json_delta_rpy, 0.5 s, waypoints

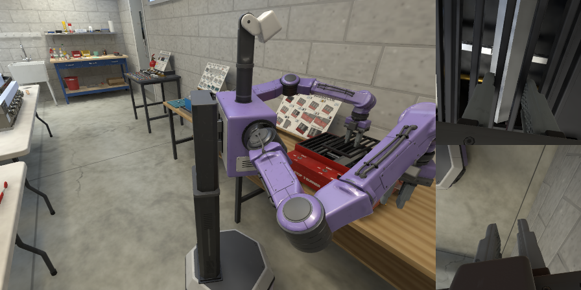R 336 -459 314, 0 0 -100, 82 -58 0, 24. L 614 42 207, 1 0 -100, 43 -90 0, 34. Base. Camera -161 -841 710, 11 88 -46, 99 -13 -1

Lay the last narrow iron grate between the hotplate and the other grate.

{"right": {"position": {"x": -1.2, "y": 0.1, "z": 0.5}}, "left": {"position": {"x": -0.7, "y": 0.6, "z": -45.6}, "rotation": {"roll": 0.0, "pitch": 0.1, "yaw": 0.0}, "grip": 0.23}}
